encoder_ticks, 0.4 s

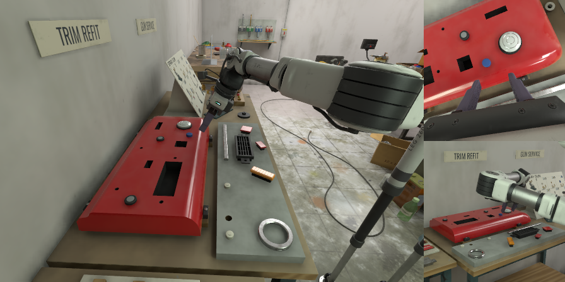R joints -35 101 91 103 104 75 -67, 820 -152 966, 45 -3 -89, -8 -100 0, 57. Torso joints 634. Base. Camera 752 481 1275, 6 -86 -51, -100 -8 3
1651,3198,3088,3218,3232,2902,1284,57,634,0,0,2048

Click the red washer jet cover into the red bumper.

1661,3234,3074,3392,3215,3017,968,57,634,0,0,2048
